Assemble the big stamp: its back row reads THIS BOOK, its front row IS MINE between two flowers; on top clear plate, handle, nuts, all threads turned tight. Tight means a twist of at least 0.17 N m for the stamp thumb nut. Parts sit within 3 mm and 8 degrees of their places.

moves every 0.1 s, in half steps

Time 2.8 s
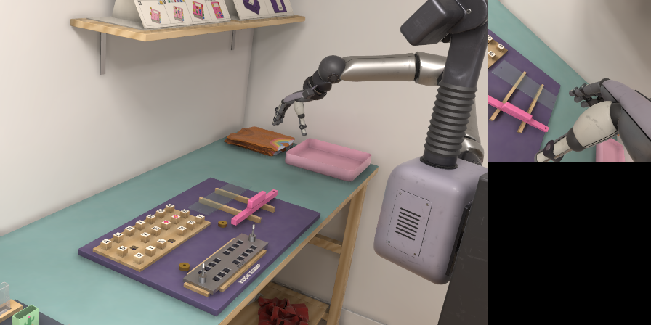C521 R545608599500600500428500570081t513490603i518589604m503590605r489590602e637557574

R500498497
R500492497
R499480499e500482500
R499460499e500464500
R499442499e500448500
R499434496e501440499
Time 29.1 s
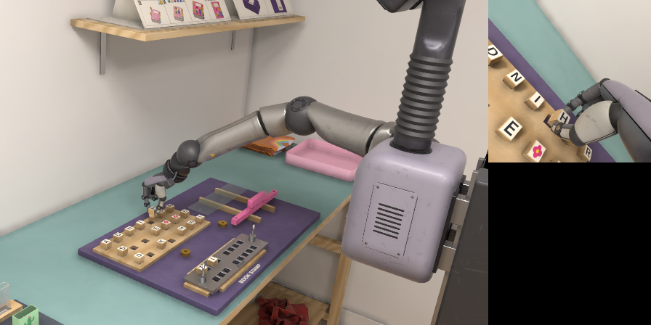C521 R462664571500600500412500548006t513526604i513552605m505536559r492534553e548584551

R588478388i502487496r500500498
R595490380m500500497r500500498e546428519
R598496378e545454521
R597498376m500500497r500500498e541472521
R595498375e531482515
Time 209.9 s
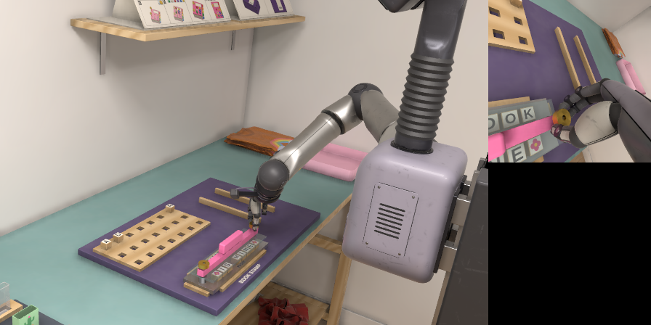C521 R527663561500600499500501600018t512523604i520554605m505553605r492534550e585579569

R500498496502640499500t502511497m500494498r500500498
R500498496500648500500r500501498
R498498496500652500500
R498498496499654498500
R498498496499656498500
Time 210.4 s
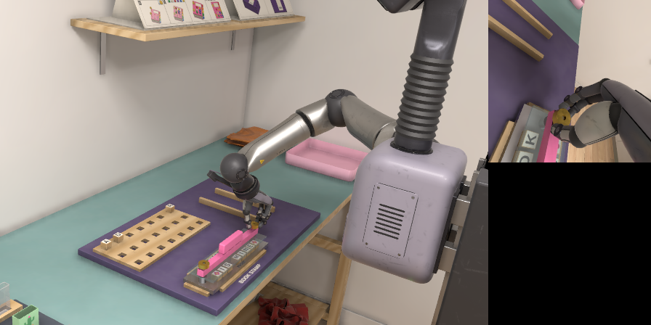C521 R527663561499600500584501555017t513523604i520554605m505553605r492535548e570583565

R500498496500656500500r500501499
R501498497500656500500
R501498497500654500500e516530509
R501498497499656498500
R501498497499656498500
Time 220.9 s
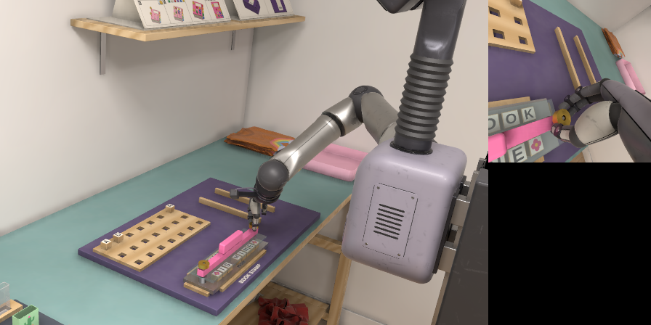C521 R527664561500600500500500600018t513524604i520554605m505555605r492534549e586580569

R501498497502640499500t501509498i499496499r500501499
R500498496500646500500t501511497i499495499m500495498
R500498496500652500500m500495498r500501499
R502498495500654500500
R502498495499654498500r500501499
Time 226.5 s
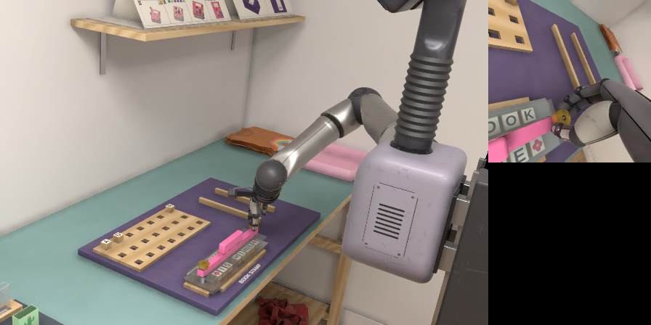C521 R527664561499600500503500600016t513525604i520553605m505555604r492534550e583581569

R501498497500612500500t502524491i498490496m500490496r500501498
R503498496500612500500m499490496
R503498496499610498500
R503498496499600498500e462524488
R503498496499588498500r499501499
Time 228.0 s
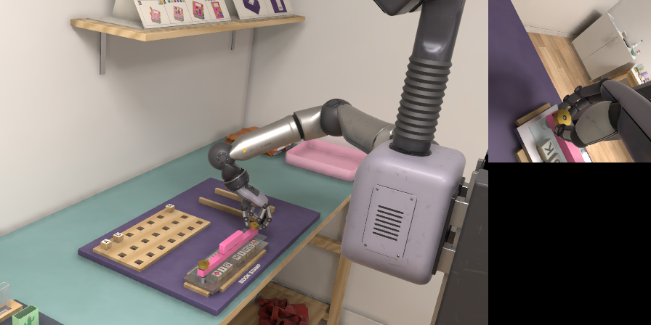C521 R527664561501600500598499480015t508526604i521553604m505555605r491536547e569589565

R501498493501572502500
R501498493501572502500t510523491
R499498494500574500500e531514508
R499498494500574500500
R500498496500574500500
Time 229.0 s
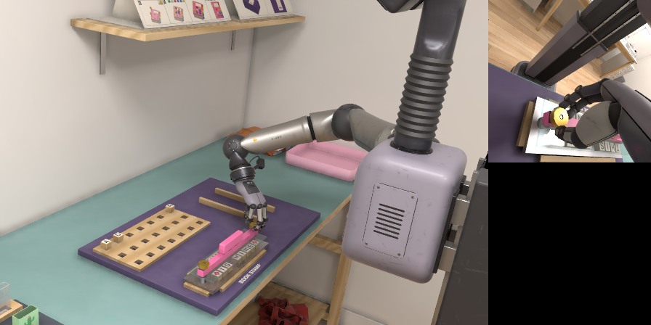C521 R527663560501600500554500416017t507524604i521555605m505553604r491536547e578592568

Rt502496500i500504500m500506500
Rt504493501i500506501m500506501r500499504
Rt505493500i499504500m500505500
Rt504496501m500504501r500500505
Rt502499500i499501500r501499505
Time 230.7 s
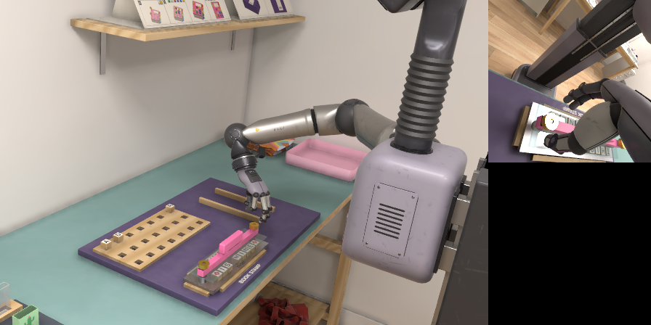C521 R527654562500600500560500420049t512508604i520570605m505570605r492534555e580588568

R502404538500426500500e477448492
R504408541500418500500e473432487
R505412543502418499500e475422484
R504420538502424499500e479422482
R503432532501436497500e485430481
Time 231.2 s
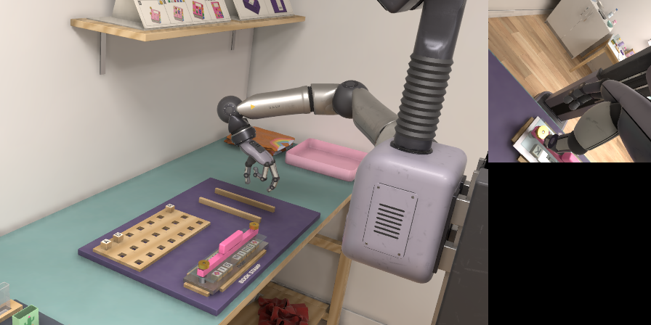C521 R528637570499600500591501459050t512508604i520570605m505570605r492534555e575576566

R504454520501456497500e491454487
Re495472491
hold
R500496500
hold
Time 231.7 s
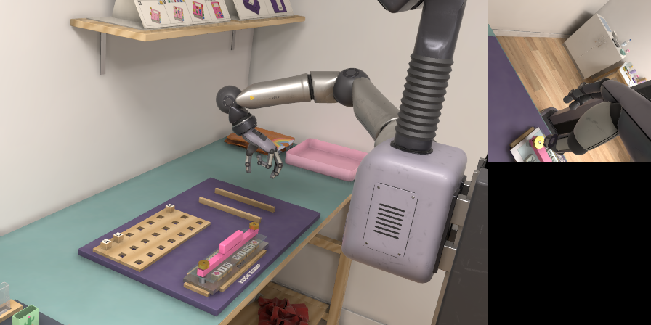C521 R528632573500600500598500478050t512508604i520570605m505570605r492534555e574570564

hold
hold
hold
hold
hold
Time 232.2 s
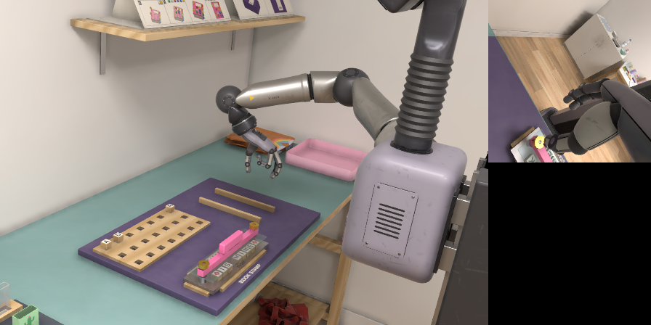C521 R528631573500600500597500478050t512508604i520570605m505570605r492534555e574570564

hold
hold
hold
hold
hold
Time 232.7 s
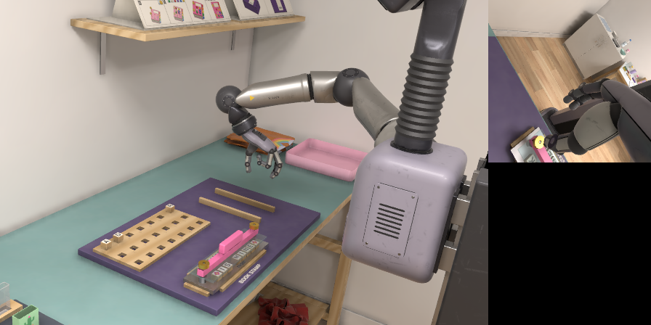C521 R528632573500600500597500478050t512508604i520570605m505570605r492534555e574570564

done
